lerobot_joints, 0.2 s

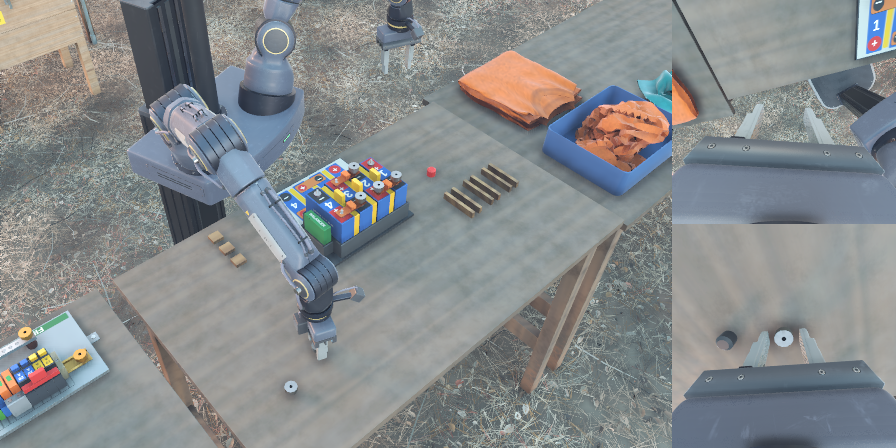R joints 24 57 -3 60 -19 56 -66, 571 -442 22, 1 0 -100, 77 -63 1, 43. L joints 36 8 26 111 -27 61 -37, 371 329 217, 0 0 -100, -63 -77 0, 58. Torso joints 585. Base. Camera 992 -1107 1213, -34 60 -72, 87 49 0
{"right_j1.pos": 23.8, "right_j2.pos": 56.8, "right_j3.pos": -2.7, "right_j4.pos": 60.0, "right_j5.pos": -19.4, "right_j6.pos": 55.5, "right_j7.pos": -65.8, "right_grip.pos": 39, "left_j1.pos": 36.0, "left_j2.pos": 7.6, "left_j3.pos": 26.0, "left_j4.pos": 111.1, "left_j5.pos": -26.6, "left_j6.pos": 61.0, "left_j7.pos": -36.9, "left_grip.pos": 52, "t1.pos": 585.0, "forward.pos": 0.0, "left.pos": 0.0, "turn_left.pos": 0.0}

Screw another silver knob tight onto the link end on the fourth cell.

{"right_j1.pos": 23.9, "right_j2.pos": 56.7, "right_j3.pos": -2.6, "right_j4.pos": 59.9, "right_j5.pos": -19.3, "right_j6.pos": 55.8, "right_j7.pos": -65.9, "right_grip.pos": 3, "left_j1.pos": 36.0, "left_j2.pos": 7.6, "left_j3.pos": 26.0, "left_j4.pos": 111.1, "left_j5.pos": -26.6, "left_j6.pos": 61.0, "left_j7.pos": -36.9, "left_grip.pos": 52, "t1.pos": 585.0, "forward.pos": 0.0, "left.pos": 0.0, "turn_left.pos": 0.0}
